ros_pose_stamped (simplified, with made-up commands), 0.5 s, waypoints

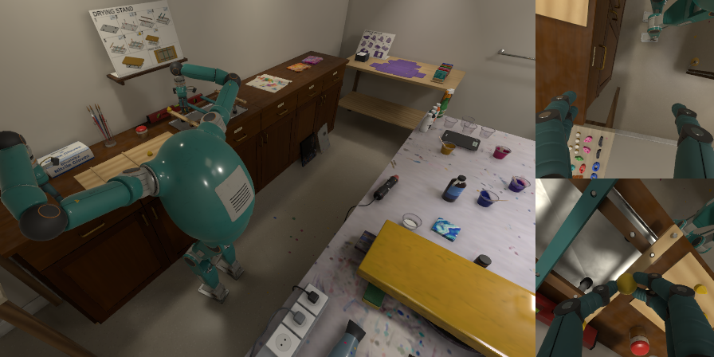R 415 -391 283, 0 0 -100, -59 81 0, 17, tips 0 -17 143, 12 19 145, -12 17 145. L 276 425 343, 1 0 -100, -100 0 -1, 126, tips 0 75 145, 12 -74 146, -12 -74 147. Base. Camera -685 609 1007, 35 -65 -67, -88 -48 0
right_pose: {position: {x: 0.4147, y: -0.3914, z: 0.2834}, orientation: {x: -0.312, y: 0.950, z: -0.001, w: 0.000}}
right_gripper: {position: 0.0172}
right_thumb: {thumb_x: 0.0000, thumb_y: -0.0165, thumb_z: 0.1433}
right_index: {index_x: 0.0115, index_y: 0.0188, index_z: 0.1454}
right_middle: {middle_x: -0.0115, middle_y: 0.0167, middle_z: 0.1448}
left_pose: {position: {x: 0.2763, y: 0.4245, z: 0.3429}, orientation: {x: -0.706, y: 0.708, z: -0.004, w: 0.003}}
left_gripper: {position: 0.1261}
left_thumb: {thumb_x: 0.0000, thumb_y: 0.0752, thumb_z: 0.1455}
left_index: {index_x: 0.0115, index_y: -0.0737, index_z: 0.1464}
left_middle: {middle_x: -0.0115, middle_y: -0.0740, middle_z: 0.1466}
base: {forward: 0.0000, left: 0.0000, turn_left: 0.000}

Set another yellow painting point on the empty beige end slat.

right_pose: {position: {x: 0.3296, y: -0.5710, z: 0.2895}, orientation: {x: -0.131, y: 0.991, z: -0.001, w: -0.005}}
right_gripper: {position: 0.0023}
right_thumb: {thumb_x: 0.0000, thumb_y: 0.0048, thumb_z: 0.1327}
right_index: {index_x: 0.0115, index_y: -0.0009, index_z: 0.1383}
right_middle: {middle_x: -0.0115, middle_y: 0.0003, middle_z: 0.1382}
left_pose: {position: {x: 0.2763, y: 0.4245, z: 0.3430}, orientation: {x: -0.706, y: 0.708, z: -0.004, w: 0.003}}
left_index: {index_x: 0.0115, index_y: -0.0740, index_z: 0.1466}
base: {forward: 0.0000, left: -0.0002, turn_left: 0.000}
